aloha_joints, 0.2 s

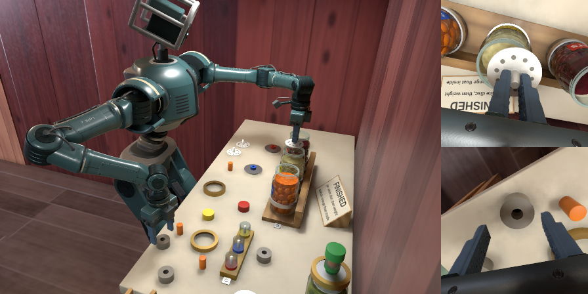R joints 86 108 -120 138 -116 66 -131, 205 -389 55, 1 0 -100, 26 97 1, 64. L joints 86 21 -76 78 84 -102 56, 526 88 228, -1 0 -100, 0 100 0, 11. Torso joints 399. Base. Camera 642 -1092 791, -29 83 -47, 94 34 2
[1.506, 0.364, -1.334, 1.363, 1.469, -1.772, 0.983, 0.10, 1.501, 1.889, -2.098, 2.402, -2.018, 1.160, -2.278, 0.59, 0.399, 0.000, 0.000, 0.000]

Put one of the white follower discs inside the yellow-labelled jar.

[1.511, 0.320, -1.334, 1.313, 1.458, -1.767, 0.977, 0.09, 1.501, 1.889, -2.098, 2.402, -2.018, 1.160, -2.279, 0.59, 0.399, 0.000, 0.000, 0.000]
